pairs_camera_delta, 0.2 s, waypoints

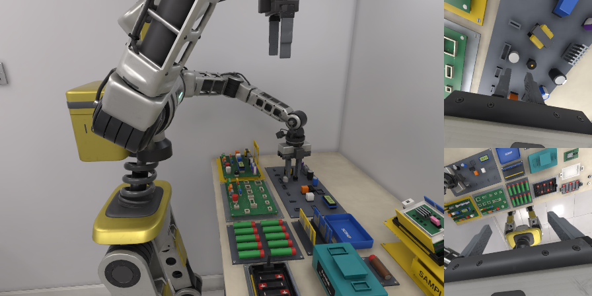R 124 -212 626, 3 93 35, 3 35 -93, 110. L 268 97 1084, 3 94 35, 97 -12 23, 27. Base. Camera 523, -3 -94 -35

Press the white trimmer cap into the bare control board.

R: position x=+0 y=+0 z=+0 | L: position x=-16 y=-2 z=+17 rotation rx=+0.3 ry=+8.9 rz=+3.4 | base forward=+0 left=+0 turn_left=+0.0
